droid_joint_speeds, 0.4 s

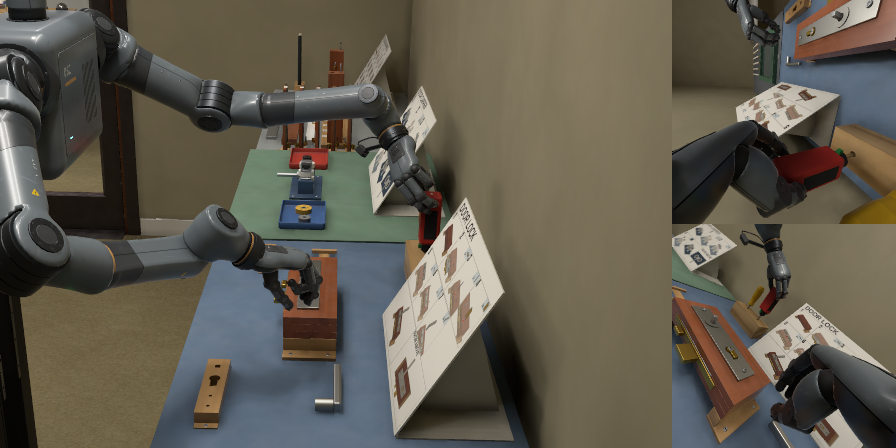R joints 21 58 -63 117 -7 -39 68, 515 -95 136, 25 12 -96, 86 42 28, 16, tips 17 31 124, 25 63 125, 6 63 125, -13 40 66. L joints 46 30 -18 60 76 -61 -112, 773 217 218, 71 -4 -70, 16 98 10, 35, tips 26 -21 123, 26 -74 125, 6 -70 124, -14 -43 57. Torso joints 798. Base. Camera 586 -1481 826, 0 93 -37, 100 1 3

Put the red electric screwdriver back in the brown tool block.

[0.00, 0.00, 0.00, 0.00, 0.00, 0.00, 0.00, 0.83, 0.000, 0.000, 0.000, 0.000, 0.000, 0.000, 0.000, 0.000, 0.000, 0.000, 0.000, 0.000, 0.00, -0.01, 0.00, -0.04, 0.01, 0.01, -0.03, 0.62, -0.002, 0.092, 0.032, 0.005, -0.050, 0.012, 0.000, -0.039, 0.015, 0.000, 0.000, 0.000, 0.000, 0.000, 0.000, 0.000]
